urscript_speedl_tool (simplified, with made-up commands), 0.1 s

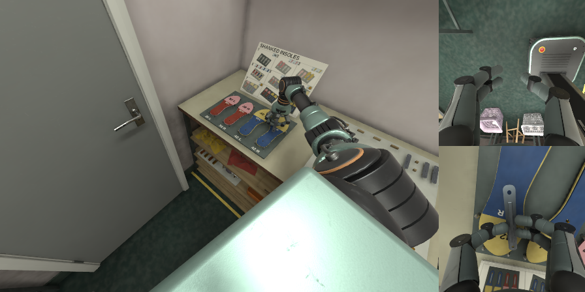R 298 629 634, 0 100 0, -92 0 40, 9, tips 0 -14 129, 12 13 131, -12 13 131. L -327 738 -121, -9 99 -10, 86 12 49, 30, tips 0 24 145, 12 -23 147, -12 -23 147. Base. Head -36 52. Camera 1512, 0 79 61, 100 0 0

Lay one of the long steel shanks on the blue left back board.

right: speedl(in_tool([0.084, 0.212, -0.001, 0.00, 0.01, 0.65]), a=5)
right: rq_move(255)
right: set_thumb([0.000, 0.000, 0.000])
right: set_index([0.000, 0.000, 0.000])
right: set_middle([0.000, 0.000, 0.000])
left: speedl(in_tool([0.000, 0.000, 0.000, 0.00, 0.00, 0.00]), a=5)
left: rq_move(194)
left: set_thumb([0.000, 0.000, 0.000])
left: set_index([0.000, 0.000, 0.000])
left: set_middle([0.000, 0.000, 0.000])
set_base([0.000, 0.000, 0.00])
set_head([0.00, 0.00])
